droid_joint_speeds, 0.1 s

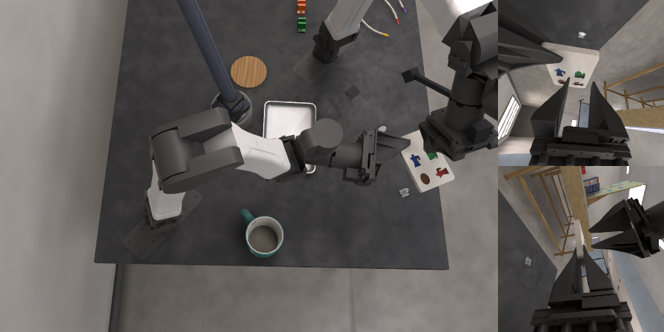R joints 59 17 132 -56 116 92, 355 132 174, 83 56 -3, 4 0 100, 8. L joints 22 7 80 65 86 -6, 403 156 202, 41 -23 -88, 49 87 0, 38. Camera 317 -287 927, -20 22 -95, 74 67 0

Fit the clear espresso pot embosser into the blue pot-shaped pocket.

[-0.37, 0.09, 0.06, -0.11, -0.84, -0.18, 0.96, 0.21, -0.25, 0.18, 0.16, 0.10, 0.10, 0.49]
